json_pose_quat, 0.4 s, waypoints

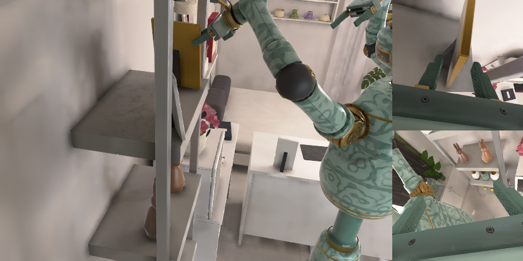R 280 -50 1869, 4 84 -55, 91 -25 -32, 110. L 428 496 1842, 70 37 -61, 57 -81 17, 46. Camera -488 1151 2177, 69 -50 -52, -56 -83 5
{"right": {"position": [0.280, -0.050, 1.869], "rotation": [0.390, -0.742, -0.472, -0.273], "gripper": 0.110}, "left": {"position": [0.428, 0.496, 1.842], "rotation": [0.060, -0.843, -0.305, -0.439], "gripper": 0.046}}

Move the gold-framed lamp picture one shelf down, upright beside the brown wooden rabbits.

{"right": {"position": [0.279, -0.050, 1.869]}, "left": {"position": [0.454, 0.511, 1.825], "rotation": [0.059, -0.842, -0.305, -0.441]}}
